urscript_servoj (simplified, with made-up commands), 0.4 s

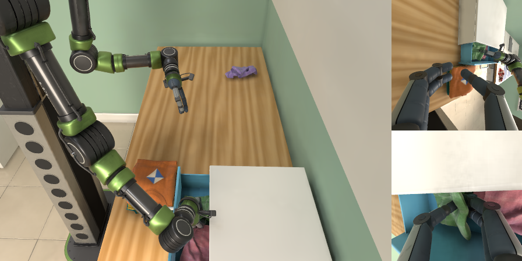R joints 34 14 50 63 -98 42, 490 -292 849, 29 46 -84, 1 -88 -47, 0, tips 0 -4 141, 12 8 144, -12 8 144. L joints 11 -17 106 81 -90 73, 408 80 1016, 30 -62 -73, -7 -78 63, 15, tips 0 16 145, 12 -16 147, -12 -15 146. Torso joints 803. Base. Camera 503 -865 1765, -3 74 -67, 100 3 -1
right: servoj([0.5989, 0.2431, 0.8662, 1.0958, -1.7191, 0.7286])
right: rq_move(255)
right: set_thumb([0.000, -0.004, 0.141])
right: set_index([0.012, 0.008, 0.144])
right: set_middle([-0.012, 0.008, 0.144])
left: servoj([0.1944, -0.2937, 1.8574, 1.4159, -1.5743, 1.2809])
left: rq_move(225)
left: set_thumb([0.000, 0.016, 0.145])
left: set_index([0.012, -0.016, 0.147])
left: set_middle([-0.012, -0.015, 0.146])
set_torso([0.803])
set_base([0.000, 0.000, 0.0000])

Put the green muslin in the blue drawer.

right: servoj([0.6163, 0.2499, 0.8355, 1.0847, -1.6769, 0.6655])
right: set_thumb([0.000, 0.009, 0.134])
right: set_index([0.012, -0.005, 0.138])
right: set_middle([-0.012, -0.005, 0.138])
left: set_thumb([0.000, 0.016, 0.146])
left: set_index([0.012, -0.016, 0.146])
set_base([0.000, 0.000, -0.0003])
